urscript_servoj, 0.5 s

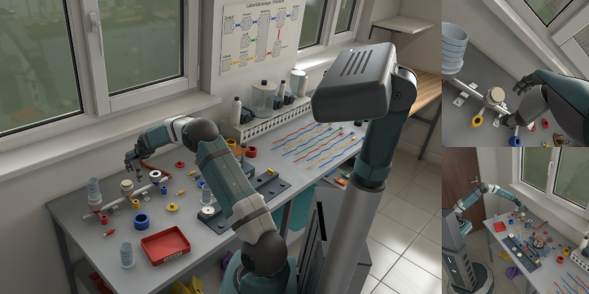R joints 45 49 76 18 0, 573 -484 151, 0 0 -100, 71 -70 0, 61, tips 15 9 125, 21 85 125, 4 85 125. Torso joints 653. Base. Camera 115 641 1025, 9 -85 -53, -99 -14 5
servoj([0.7779, 0.8497, 1.3351, 0.3066, -0.0008])
rq_move(92)
set_thumb([0.015, 0.009, 0.125])
set_index([0.021, 0.085, 0.125])
set_middle([0.004, 0.085, 0.125])
set_torso([0.653])
set_base([0.000, 0.000, 0.0000])

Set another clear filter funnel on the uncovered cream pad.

servoj([0.9464, 0.6934, 1.6432, 0.1617, 0.0020])
rq_move(90)
set_thumb([0.015, 0.008, 0.125])
set_middle([0.004, 0.086, 0.125])
set_base([0.000, 0.000, 0.0001])
